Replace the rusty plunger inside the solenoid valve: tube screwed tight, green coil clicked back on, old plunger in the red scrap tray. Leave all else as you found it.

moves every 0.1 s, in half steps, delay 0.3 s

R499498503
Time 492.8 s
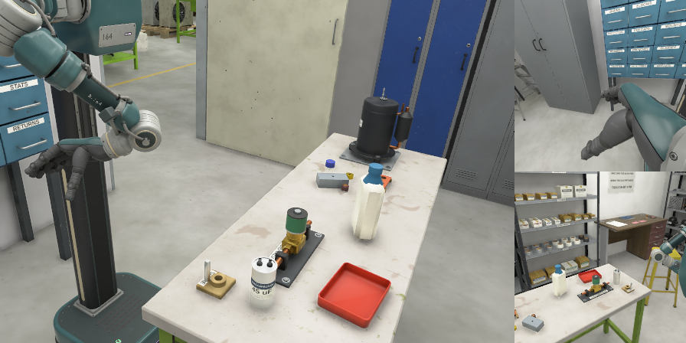C526 R403609449454567442414481547096t515488623i521606624m504606625r487607622l472604602e395528446

hold
Ri501500500r500489501l500498501
Ri502500500m501500500r500458494l502476507
Ri502500500m502500500r502437467l506446496
Rm502500500r503450448l507439468
Rr502477457l505462455
Rl501489465
Rl500500486
Rr500500498l500502495
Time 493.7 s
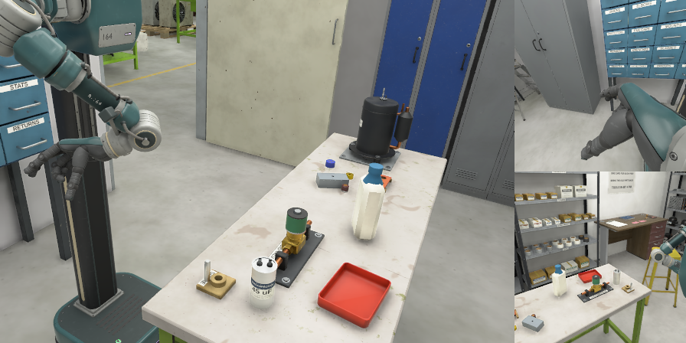C526 R403608449454567442414481547096t515488623i523606624m506606625r490540581l478541586e395528446

R500500504r500500498l500501497
R502500504497500499500r500500498
R504502505494502496500r500500498
R508504507490502492500l501500499
R511506510486502489500e498510501
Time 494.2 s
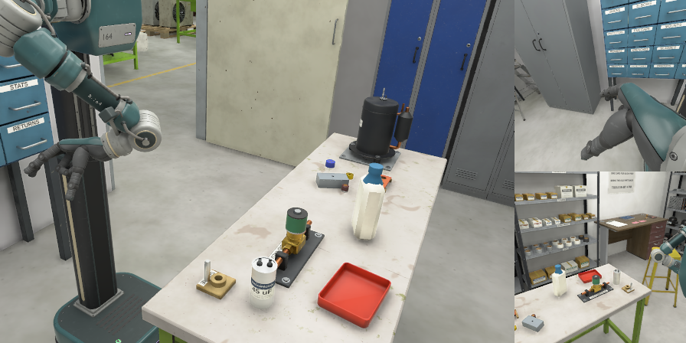C526 R403609449454567442414482547096t515488623i523606624m506606625r490539569l478539561e396528447

R515506513483504486500r500501499e496514500
R517508512481506482500e496514500
R520510515478506479500r500501499e498516501
R523510518474508477500e498520501
R527512521472512473500e498520501
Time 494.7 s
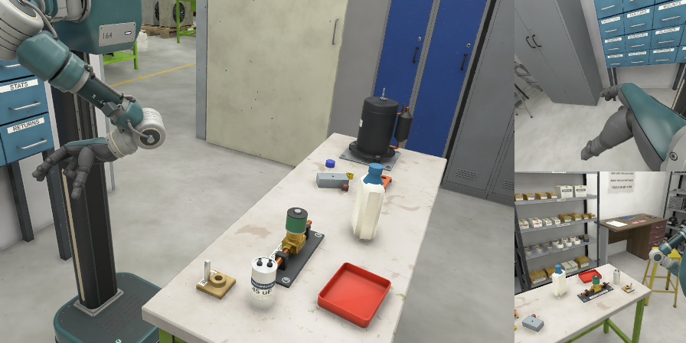C526 R406610450458564435414496551096t515488623i523606624m506606625r490540567l479539560e396530447

R528512523473514469500e498518501
R529512526472518467500e498518501
R533512529470522463500e496524502
R536512532468526459500e495528502
R537512534469530457500e495526502
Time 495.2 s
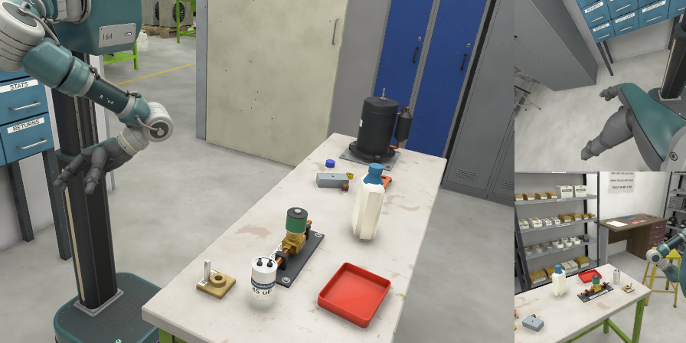C526 R414613455466555424423530557096t515488623i523606624m506606625r490540566l479539560e396534447

R538512535470534454500e492524501
R541510536471540451500e493526503
R543508537472544449500e490526502
R544508539476548447500e488528503
R547506540480552446500e486530504
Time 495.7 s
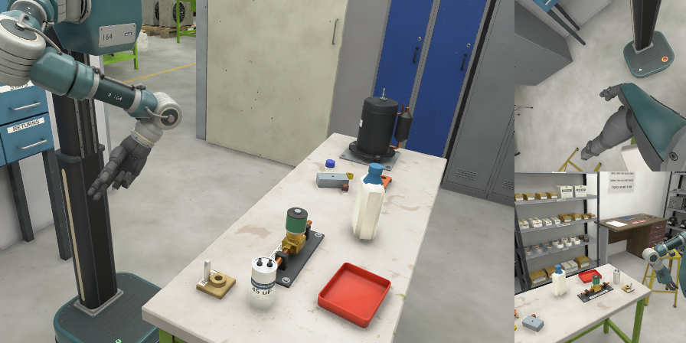C526 R424616463463546419461571559096t515488623i523606624m506606625r490540566l479539560e395541448

R549502541483556444500e485532505
R551498540488560444500e485530505
R552496538492564444500e485526505
R555492534495566445500e483528506
R557488533499566445500e484530507
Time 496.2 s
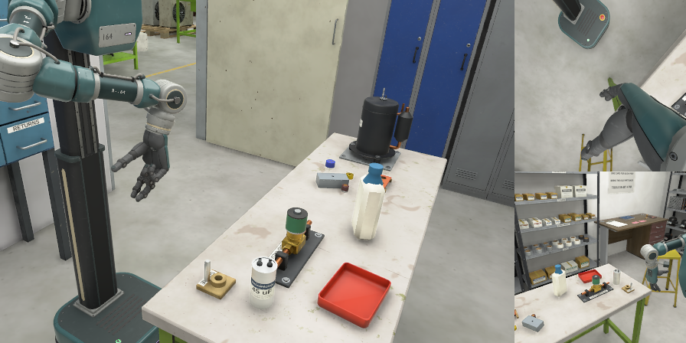C526 R437618473450553431529585545096t515488623i523606624m506606625r490540566l479539560e393550449

R557482529504568446500e481528506
R557478525508568446500e482526508
R557472520512568449500e481524506
R557468514514566450500e481522506
R554462508517564451500e482522508
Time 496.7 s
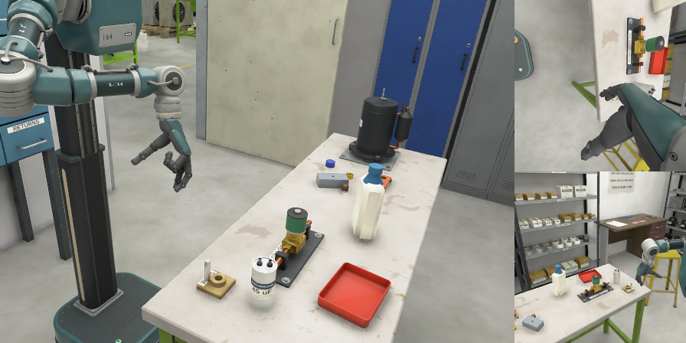C526 R454616483453582468587550501096t515488623i523606624m506606625r490540566l479539560e388559451

R551458501518562452500e479522507
R548456498521558453500e479520507
R543454494521554455500e482518508
R537452490522552457500
R532452488521548460500
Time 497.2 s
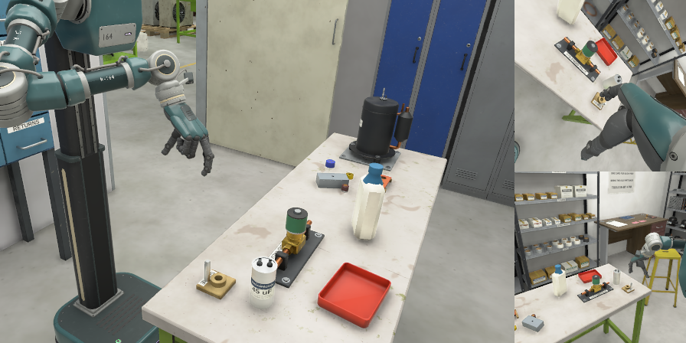C526 R469607485483599500588515456096t515488623i523606624m506606625r490540566l479539560e385564453

R528454485520544462500
R524456485522538466500
R519458483521534469500
R514460483517532470500
R509464485514528474500
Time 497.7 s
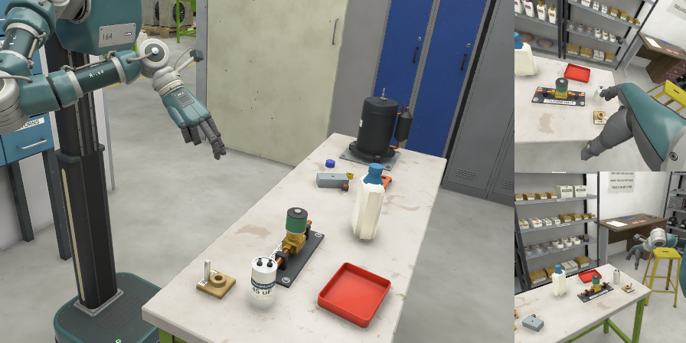C526 R480594482526595518562498422096t515488623i523606624m506606625r490540566l479539560e380569455

R508468488512522479500
R507474490511516482500
R503480492509514485500
R502486495507510490500
R502490499504506494500
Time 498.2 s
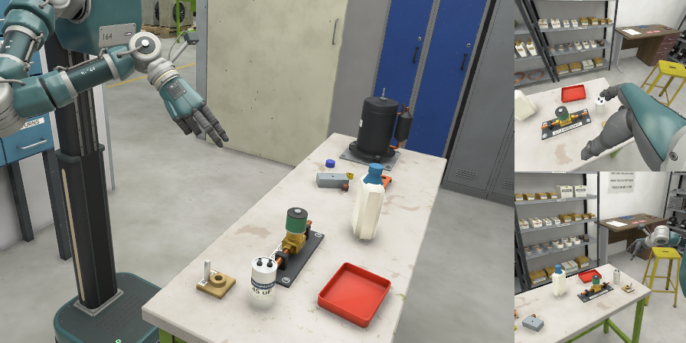C526 R485584477553582522539499408096t515488623i523606624m506606625r490540566l479539560e377572457

hold
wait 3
R498498505
hold
R498498505
hold
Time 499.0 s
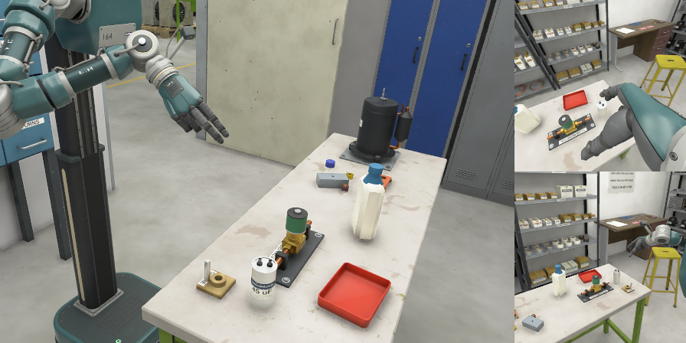C526 R485581476560577521533500406096t515488623i523606624m506606625r490540566l479539560e376573457

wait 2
B504502502
B514506505
B526511510
B536516514
B542520517
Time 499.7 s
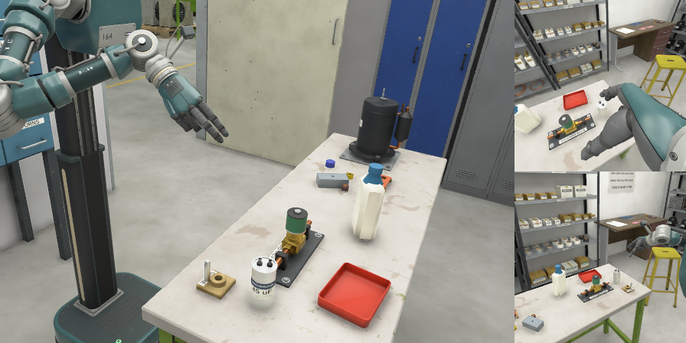C526 R485581476560577521533500406096t515488623i523606624m506606625r490540566l479539560e377573457

B543521517
B540519516
B534515513
B525511509
B513506505
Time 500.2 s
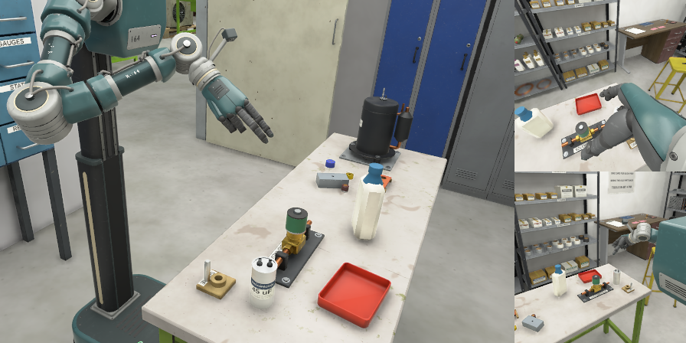C526 R516581481559577525539500408096t515488623i523606624m506606625r490540566l479539560e410573456

hold
hold
hold
hold
hold
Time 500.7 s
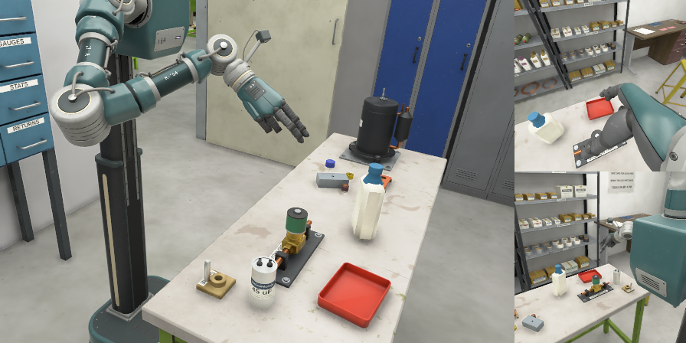C526 R527581483558577526541500409096t515488623i523606624m506606625r490540566l479539560e419572455

hold
hold
hold
hold
hold
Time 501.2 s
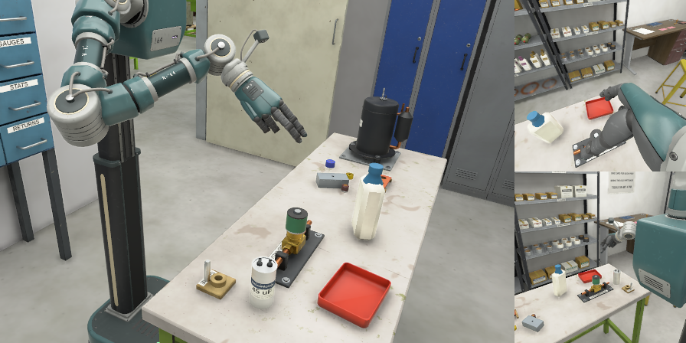C526 R527581483558577526541500409096t515488623i523606624m506606625r490540566l479539560e420573455

R500502504
R500512504e497510499
R499524503e497524499
R499536503e497536499
R499546503e496542500
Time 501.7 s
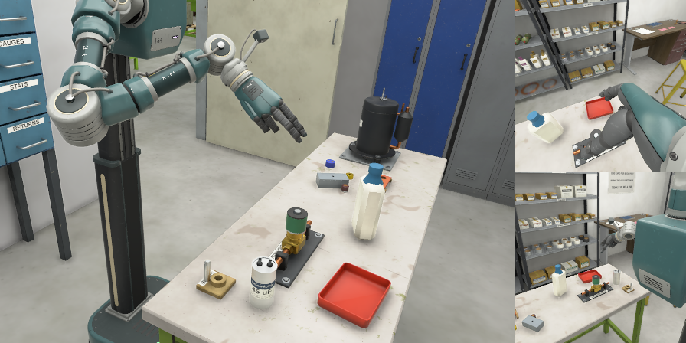C526 R527582483558577526541500409096t515488623i523606624m506606625r490540566l479539560e419574455

R499552503e494544501
R499546503e496542500
R497540503e497540499
R500538504e499540498
R499538503e499540498
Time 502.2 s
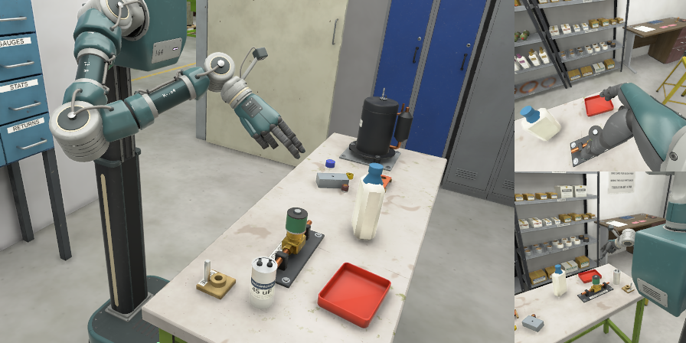C526 R527592483558577526541500409096t515488623i523606624m506606625r490540566l479539560e419583456

R499542503e497542499
R499540503e497542499
R499540503e497542499
R500542504e497542499
R498542505e497540499
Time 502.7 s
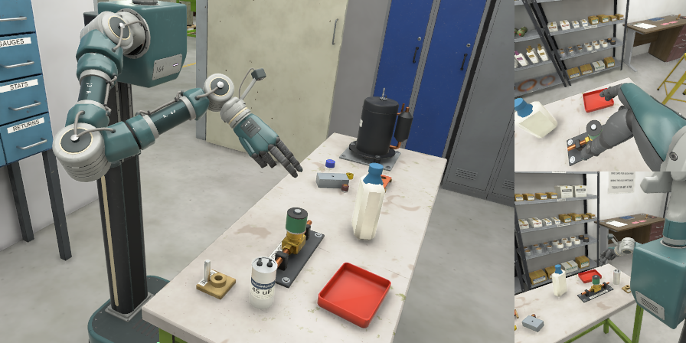C526 R527604483558577526541500409096t515488623i523606624m506606625r490540566l479539560e419594456

R499540503e497540499
R499534503e499538498
R499522503e503532497
hold
R499500503
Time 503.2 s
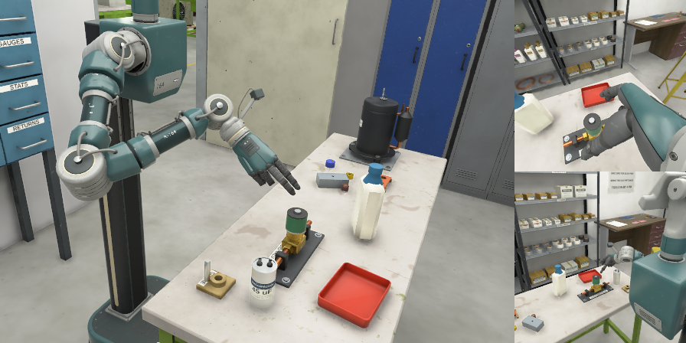C526 R527616483558577526541500409096t515488623i523606624m506606625r490540566l479539560e419606456

hold
hold
hold
R499506498t500505501i500492501m500495500
R499514494t500510501m500489500
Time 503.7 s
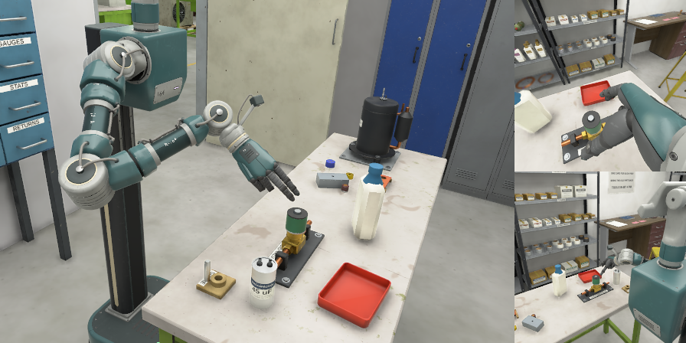C526 R527618483558577526541500409096t515488623i523606624m506606625r490540566l479539560e420610455

R500524485t500508501i501493501
R502530479t500506500i501496500m500495500
R502530479t500504501i500497500
R501528482t500511501i499494500m500496500r500500497l500500498
R500518489t499500500i499500500m500499500r500500499l500499500
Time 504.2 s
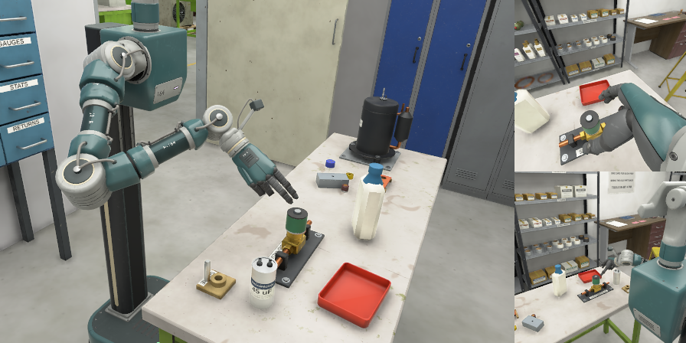C526 R527621481558577526541500409086t515496624i523597625m506597625r490540566l479539560e417610455

R500510496t500498499i500501500
R500504500t500495499r500500501l500500501
hold
hold
R504506505t500504500i500498500m500497500
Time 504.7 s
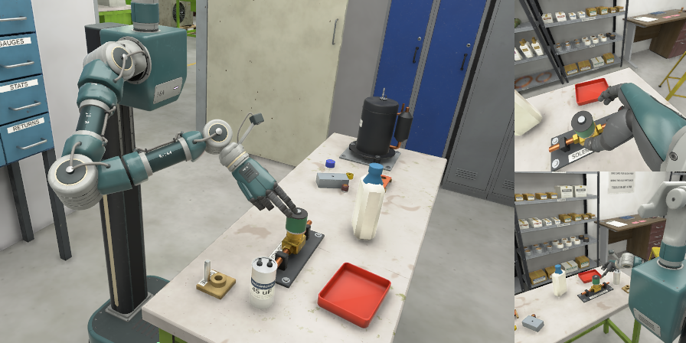C526 R527628476558577526541500409079t515500624i523594626m506595625r490540565l479539559e414611455

R510514508t500506500i500496500m500495500
R517524512t500506500i500496500
R522530514t500506500i500496500m500495500
R524532513t500505500i500496500m500495500
R524532513t500505500i500496500m500495500e519516513
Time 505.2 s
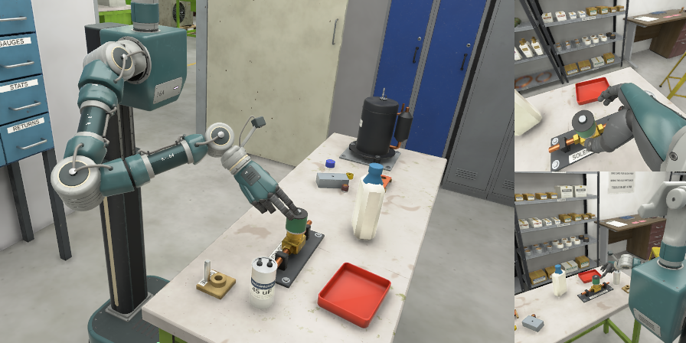C526 R529630477558577526541500409073t515503624i523592626m506591625r490540566l478539560e415612456

R524532513t500505500i500496500m500495500e519514513
R523528512t500505500i500496500m500495500e517514514
R516520510t500504500i500496500m500495500e511512510
R508512507t500504500i500495500m500495500e507506506
R502504505t500504500i500495500m500495500
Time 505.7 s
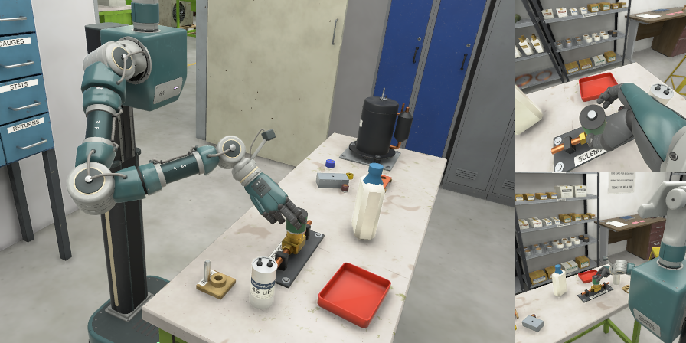C526 R536639480558577526541500409059t515511624i523585626m506584625r490540566l478539560e420617460

Rt500504500i500495500m501500500
Rt500499500i500495500
Ri500495500
Rt501510499m500493499r500500499l500500499
Rt502523496i499490498m499488497r500500497l501500497
Rt502532492i499485497m499484496
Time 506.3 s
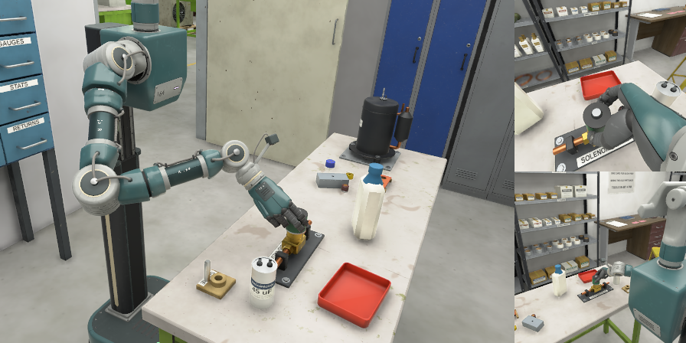C526 R538641480558577526541500409050t515514624i524578626m507580625r490540566l478539560e422619462

Ri499484497r500500497l501501497
R499498503t503531492i499483497m500483496r500500497l501500498
R499490503l500500498
R499480503r500500497l500500498
R499466503499500498500
R499450503t504532491r500501497l500501498
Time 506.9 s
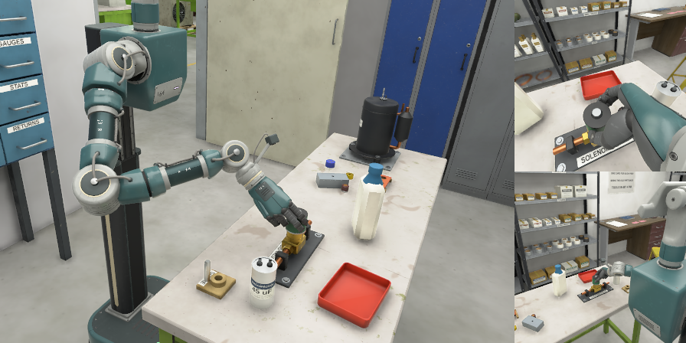C526 R538641481558577526541500409045t515517624i524577625m506578625r490540561l479540555e422619462

R499448503
R502442504
R500438509500498500500r500501498l500501498
R493442519500492500500e508476483
R480466542500480500500e490478483
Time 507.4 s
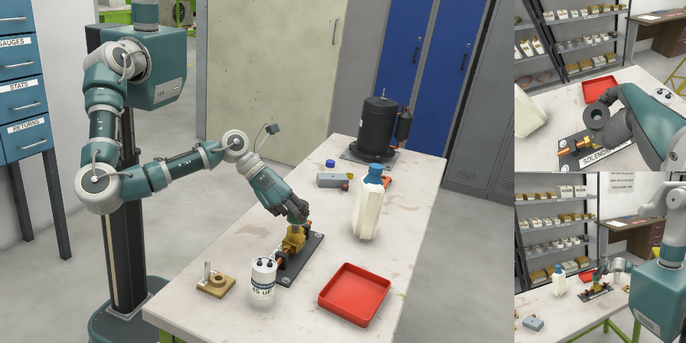C526 R538633481558577526541500409045t513517624i524576626m506577625r490541558l478540553e424617461

R468490561500470500500t505532491i497483496m500486495r499502499
R464504571500464500500
R464508576500464500500
R466508575500464500500
R466508575500462500500
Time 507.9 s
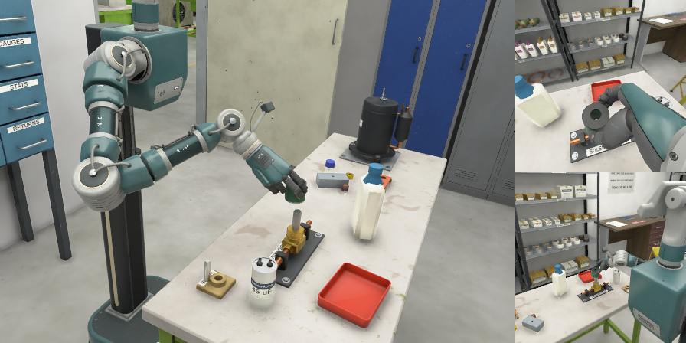C526 R533623491553577536556500417044t514517624i524577626m506576625r490542556l478541551e422612457

R465518573502464499500
R467532568502466499500
R478558547500476500500e476508504
R488578527500488500500e474516510
R494590511e474524516
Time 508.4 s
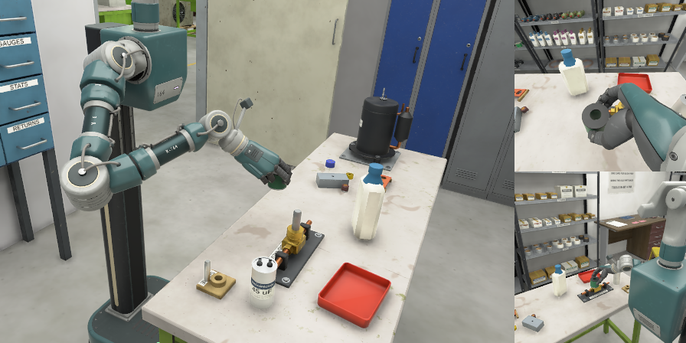C526 R524626509540577550578500438044t514517624i524577626m506576625r490543556l478541551e418612457

R496588506500498500500e476526520
R497580503e480524518
R499570503e485520516
R499556503e489516514
R499540503e492512510
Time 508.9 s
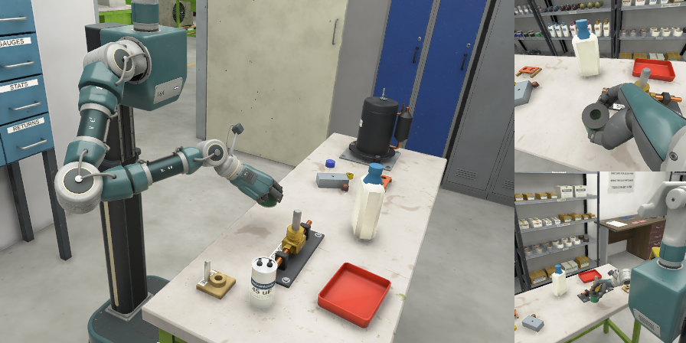C526 R521649516533577555586500448044t515517624i524577625m506576625r490543556l478541551e411619461

R498526501e494506507
R496516502e495504504
R499506503t505532491m500487497e498502501
Re499500498
hold
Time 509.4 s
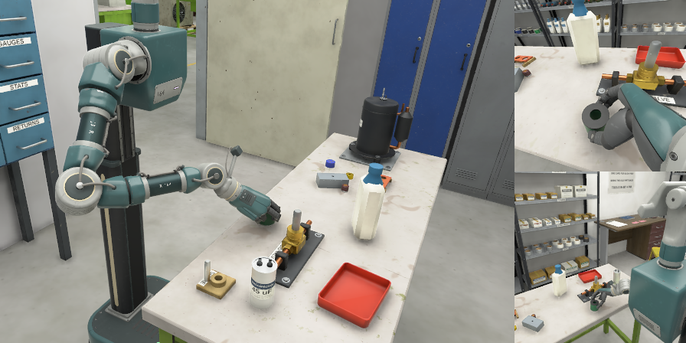C526 R521662516533577555585500448044t515517624i524577625m506576625r490543556l478541551e409622464

hold
R500502500500500500500t501517497i499491499m500494499
Rt499500500i500499500m500500501
Rt500499500i500501500m500501500
Rt500499500i500502500m500502500
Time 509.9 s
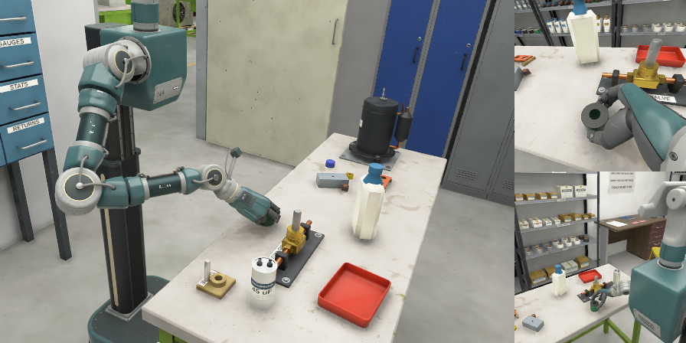C526 R521662516533577555586500448045t516516624i524577625m506576625r490543556l478541551e409623465

R499500503t500499500i500503500m500503500
R499498503t500499500i500503500m500503500
R499490503t499492500i499508500m500508500r500498504l500499503
R498480501t499489500i499512500m500513500r500499504
R497462497i500509500m500510500r500498507l501498506
R496446495
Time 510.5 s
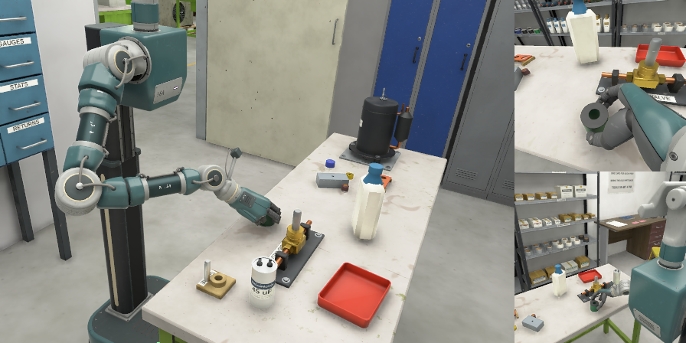C526 R521662516533577555585500448052t516513625i524580626m506579625r490543556l478541551e409623464

R498434490500506504500t500499500r500500504l500500503
R501428487497516508500r500500502l500500502e520478482
R506436484495524513500r500500502
R511450482496530515500
R514460483495532518500r500500502l501500501
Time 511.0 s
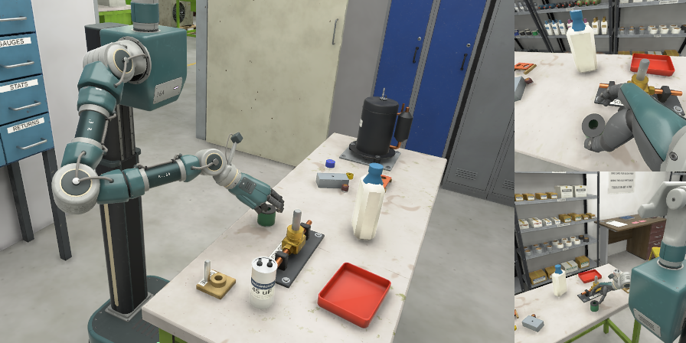C526 R520649514534578553583502445073t515503625i524591626m506590625r490541564l478540557e410619461

R514466483495532518500
R514468483494534516500
R515470480494534516500
R516470482495534518500
R514472483495532518500
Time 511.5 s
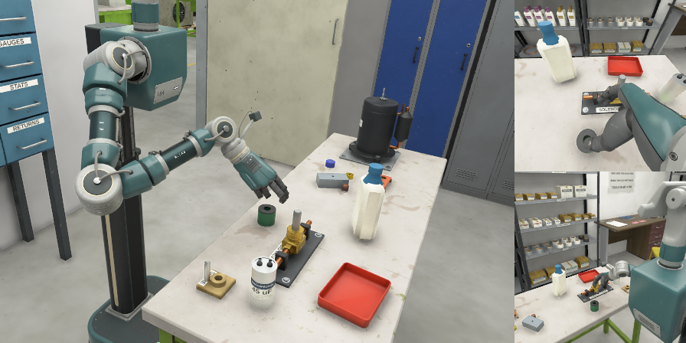C526 R524637508535585540564510423073t515503625i524591626m506591625r490541566l479539559e423619462

R514474483493532519500e567486516
R515476480493534519500e567482516
R515480480494534516500e560482517
R516484482496530515500e558442487
R515488480495530518500e554392454
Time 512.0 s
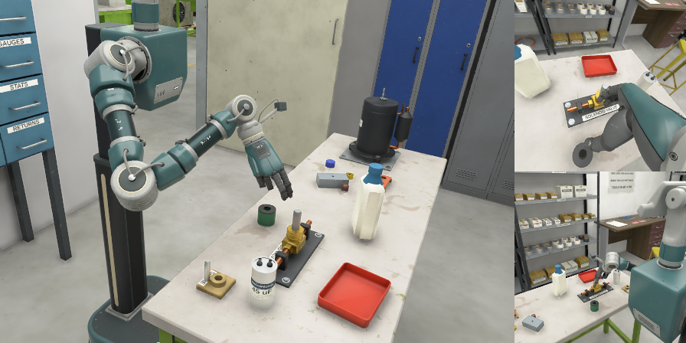C526 R528629501531592525534514407073t515503625i524591626m506591625r490541566l479539559e441618467

R514490474495534518500e553374456
R514494472495534518500e548388476
R514496474495532518500e545408493
R516498473495532518500e542424505
R516500473497534517500e538432511
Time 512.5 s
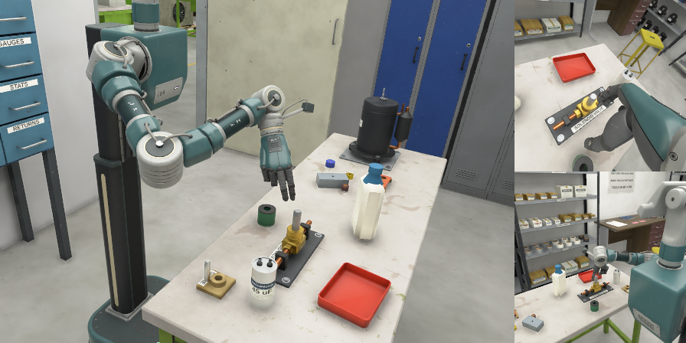C526 R532626494522597512502512401073t515503625i524591626m506591625r490541566l479539559e457598463

R516502473497534517500e540440519
R516502473495532518500e538450525
R515506476494530516500e538468531
R513510476495526513500e530478528
R509514485497516508500e520484520
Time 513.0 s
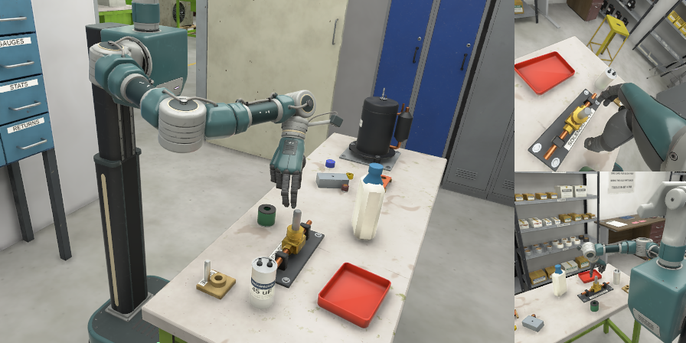C526 R536626486508600503469506405073t515503625i524591626m506591625r490541566l479539559e469577464

R502512495499508503500e515492513
R498508501
R499502503500500500500
hold
hold
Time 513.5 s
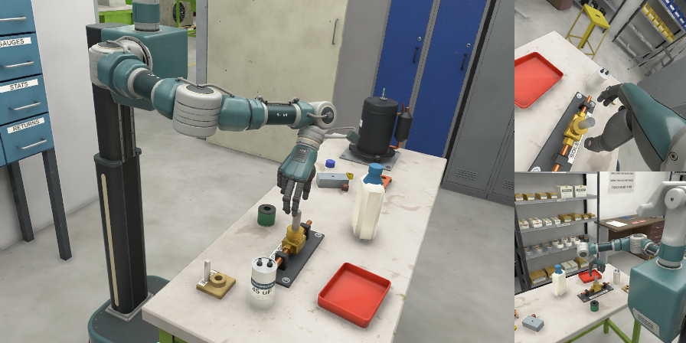C526 R538629481500600500453500412073t515503625i524591626m506591625r490541566l479539559e475571470

R500508504t500504500i500496500m500495500
R498520505e504500505
R497534503i500496500m500495500e508498507
R499542503t500503500i500496500m500495500e509498509
R500548504t500503500i500496500m500495500e513502514
R498548505t500503500i500496500m500495500e507512510
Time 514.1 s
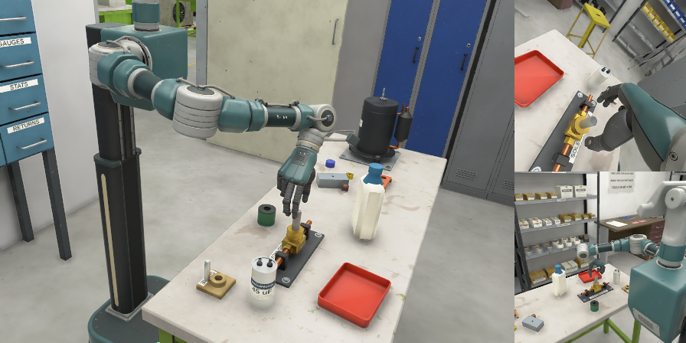C526 R538632481500600500453500412067t515505625i524588626m506587625r490541566l479539559e476571470

R497546503t500504500i500496500m500495500e507520510
R499540503t500504500i500495500m500495500
R499528503t500504500i500495500m500495500
R497518503t500504500i500495500m500495500
Rt500504500i500494500m500495500
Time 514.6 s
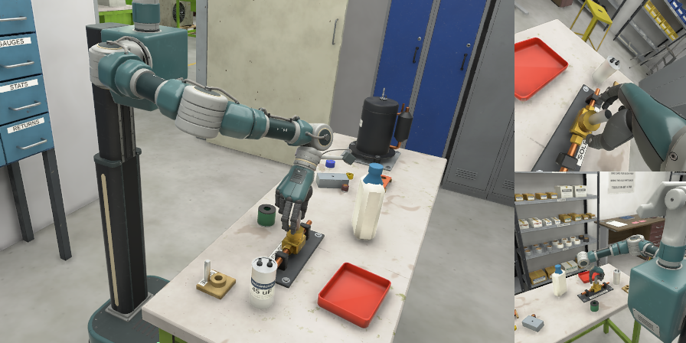C526 R538645481500600500453500412056t515510625i524582626m506580625r490541566l479539559e478573473

Rt500504500i500494500m500495500
Rt500505500i500494500m500495500
Rt500505500i500499500m500501500
R500500504t500505500m500501500
Rt500506499i499495499m500496499r500500499
